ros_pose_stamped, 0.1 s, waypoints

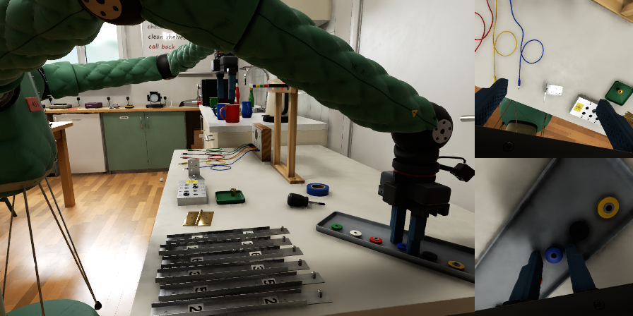R 869 -728 19, 0 0 -100, -14 -99 0, 30. L 731 -117 270, 0 0 -100, 0 -100 0, 110. Camera 414 -1086 294, 33 91 -23, 94 -35 -1
right_pose: {position: {x: 0.8690, y: -0.7282, z: 0.0193}, orientation: {x: 0.997, y: -0.073, z: -0.002, w: 0.000}}
right_gripper: {position: 0.0295}
left_pose: {position: {x: 0.7306, y: -0.1166, z: 0.2704}, orientation: {x: -1.000, y: 0.000, z: 0.001, w: 0.001}}
left_gripper: {position: 0.1100}

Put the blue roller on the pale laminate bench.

right_pose: {position: {x: 0.8694, y: -0.7288, z: 0.0193}, orientation: {x: 0.997, y: -0.073, z: -0.001, w: 0.001}}
right_gripper: {position: 0.0195}
left_pose: {position: {x: 0.7306, y: -0.1170, z: 0.2704}, orientation: {x: -1.000, y: 0.000, z: 0.000, w: 0.001}}
